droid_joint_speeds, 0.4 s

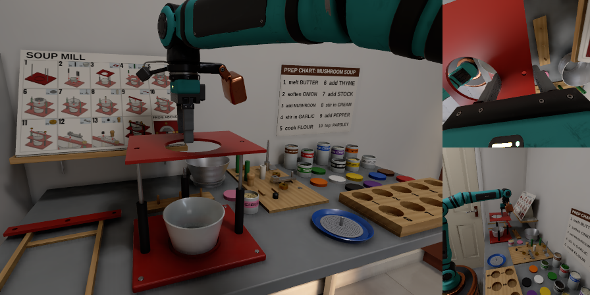R joints -24 1 85 0 94 106, 610 248 238, -2 0 -100, 99 15 -2, 66. Base. Camera 65 265 353, 95 -18 -26, -18 -98 1

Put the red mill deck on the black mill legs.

[0.00, -0.02, 0.15, 0.00, -0.14, 0.00, 0.49, 0.000, 0.000, 0.000]
